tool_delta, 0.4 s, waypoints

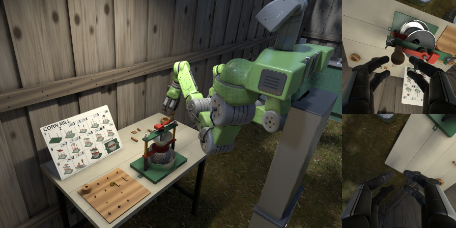R 321 642 1372, 2 99 14, -99 0 12, 19, tips 18 -18 146, 18 18 146, -18 18 146, -18 -18 146. L 37 599 1216, -18 98 10, -43 1 -90, 42, tips 19 29 147, 18 -29 146, -18 -28 146, -18 28 146. Base. Camera 932, 3 46 89, 100 -7 0

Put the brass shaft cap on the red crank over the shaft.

R500500500500500500501t500500500i500500500m500500500r500500500 L469521465500500500501t500499500i500500500m500500500 B499500500
